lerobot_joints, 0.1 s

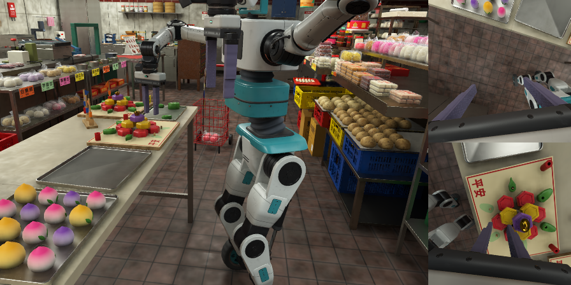R joints 102 50 -111 113 -88 76 16, 420 -221 112, 1 0 -100, 70 -71 0, 39. L joints 9 117 8 113 122 -94 25, 326 407 323, 0 0 -100, 0 -100 0, 128. Torso joints 379. Base. Camera 582 1174 467, -29 -90 -34, -95 30 2
{"right_j1.pos": 101.8, "right_j2.pos": 50.3, "right_j3.pos": -110.6, "right_j4.pos": 113.0, "right_j5.pos": -87.7, "right_j6.pos": 76.2, "right_j7.pos": 16.4, "right_grip.pos": 30, "left_j1.pos": 9.0, "left_j2.pos": 117.1, "left_j3.pos": 8.2, "left_j4.pos": 113.5, "left_j5.pos": 121.7, "left_j6.pos": -94.4, "left_j7.pos": 24.7, "left_grip.pos": 100, "t1.pos": 378.7, "forward.pos": 0.0, "left.pos": 0.0, "turn_left.pos": 0.0}

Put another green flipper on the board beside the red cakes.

{"right_j1.pos": 103.7, "right_j2.pos": 61.0, "right_j3.pos": -115.4, "right_j4.pos": 121.1, "right_j5.pos": -90.9, "right_j6.pos": 75.3, "right_j7.pos": 23.6, "right_grip.pos": 30, "left_j1.pos": 9.0, "left_j2.pos": 117.2, "left_j3.pos": 8.4, "left_j4.pos": 113.4, "left_j5.pos": 121.9, "left_j6.pos": -94.5, "left_j7.pos": 24.6, "left_grip.pos": 100, "t1.pos": 377.4, "forward.pos": 0.0, "left.pos": 0.0, "turn_left.pos": 0.0}
